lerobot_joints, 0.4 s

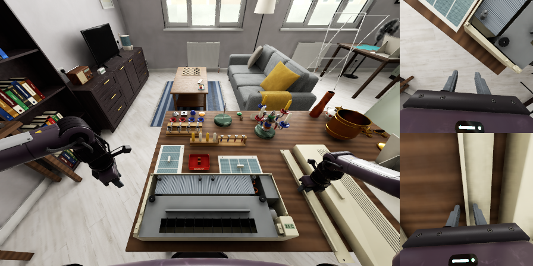R joints 67 64 -109 57 -51 12 89, 429 -562 20, 0 0 -100, 0 -100 0, 30. L joints 107 74 -118 116 -77 -1 -106, 394 340 211, 0 0 -100, -84 -54 0, 40. Torso joints 780. Base. Head 0 45. Camera 137 -1 753, 70 0 -71, 0 -100 0
{"right_j1.pos": 67.2, "right_j2.pos": 63.7, "right_j3.pos": -108.9, "right_j4.pos": 56.6, "right_j5.pos": -50.7, "right_j6.pos": 11.5, "right_j7.pos": 88.6, "right_grip.pos": 27, "left_j1.pos": 106.9, "left_j2.pos": 73.9, "left_j3.pos": -118.4, "left_j4.pos": 116.0, "left_j5.pos": -77.0, "left_j6.pos": -1.4, "left_j7.pos": -106.3, "left_grip.pos": 36, "t1.pos": 780.0, "forward.pos": 0.0, "left.pos": 0.0, "turn_left.pos": 0.0, "pan.pos": 0.0, "tilt.pos": 45.1}

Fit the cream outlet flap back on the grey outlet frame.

{"right_j1.pos": 67.1, "right_j2.pos": 63.8, "right_j3.pos": -108.8, "right_j4.pos": 56.5, "right_j5.pos": -50.4, "right_j6.pos": 11.7, "right_j7.pos": 88.5, "right_grip.pos": 0, "left_j1.pos": 106.9, "left_j2.pos": 73.9, "left_j3.pos": -118.4, "left_j4.pos": 116.0, "left_j5.pos": -77.0, "left_j6.pos": -1.4, "left_j7.pos": -106.3, "left_grip.pos": 36, "t1.pos": 780.0, "forward.pos": 0.1, "left.pos": -0.1, "turn_left.pos": 0.0, "pan.pos": 0.0, "tilt.pos": 45.1}
